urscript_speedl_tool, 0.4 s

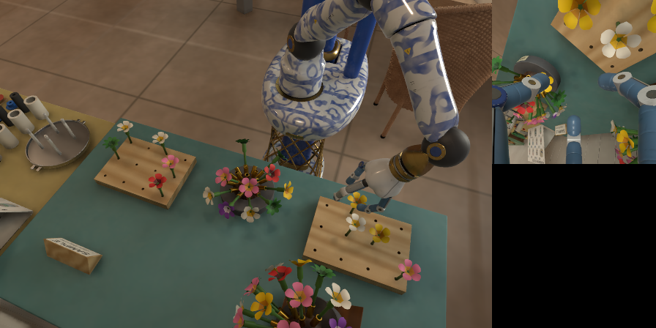R 248 664 392, -42 90 14, -20 6 -98, 61, tips 0 -39 146, 34 19 146, -33 19 147. Base. Camera 867, -1 81 59, 100 1 0

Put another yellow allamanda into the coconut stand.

speedl(in_tool([0.132, 0.048, -0.059, -0.06, 0.64, 0.19]), a=5)
rq_move(145)
set_thumb([0.000, 0.000, 0.000])
set_index([0.000, 0.000, 0.000])
set_middle([0.000, 0.000, 0.000])
set_base([0.000, 0.000, 0.000])
